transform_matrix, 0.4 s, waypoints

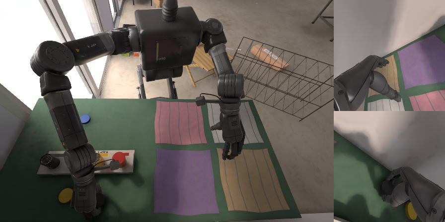R 640 -419 840, 0 0 -100, 97 -23 0, 41, tips 15 17 124, 24 73 125, 6 74 125, -10 41 57, -22 41 52. L 577 59 986, -1 0 -100, -100 0 1, 96, tips 15 12 123, 21 -106 124, 4 -106 125, -13 -107 122, -28 -104 102. Base. Camera 739 -220 1529, -52 19 -83, 26 96 6
right matrix: 0.230 0.973 0.000 0.640 0.973 -0.230 0.001 -0.419 0.001 0.000 -1.000 0.840; gripper: 0.041; thumb: 0.015 0.017 0.124; index: 0.024 0.073 0.125; middle: 0.006 0.074 0.125; ring: -0.010 0.041 0.057; little: -0.022 0.041 0.052
left matrix: 0.003 -1.000 -0.006 0.577 -1.000 -0.003 -0.001 0.059 0.001 0.006 -1.000 0.986; gripper: 0.096; thumb: 0.015 0.012 0.123; index: 0.021 -0.106 0.124; middle: 0.004 -0.106 0.125; ring: -0.013 -0.107 0.122; little: -0.028 -0.104 0.102
base: 0.000 0.000 0.000

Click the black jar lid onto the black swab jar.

right matrix: 0.229 0.973 0.000 0.639 0.973 -0.229 0.001 -0.418 0.001 0.000 -1.000 0.886; gripper: 0.026; thumb: 0.017 0.046 0.117; index: 0.023 0.058 0.122; middle: 0.006 0.059 0.121; ring: -0.010 0.042 0.056; little: -0.022 0.042 0.051
